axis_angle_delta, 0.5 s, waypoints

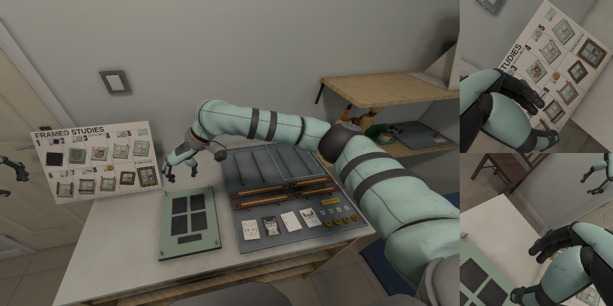R 420 51 273, 3 2 -100, -4 100 2, 44, tips 12 11 105, 20 68 106, 5 68 105. L 440 449 311, 0 0 -100, -97 25 0, 30, tips 12 -18 104, 17 -61 105, 4 -61 105. Base. Head -12 42. Camera 84 -13 665, 71 -15 -69, -20 -98 1

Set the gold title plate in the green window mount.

right position: -1.1 -18.1 -5.8; rotation: -0.48 0.55 -0.69 0.9; gripper: 8.1; thumb: 0.0 -2.1 -0.1; index: 0.0 2.0 -0.1; middle: 0.0 2.1 0.0
left position: 0.0 -0.1 0.1; gripper: 3.1; thumb: 0.0 0.0 0.0; index: 0.0 0.0 0.0; middle: 0.0 0.0 0.0
base: 0.0 0.0 0.0
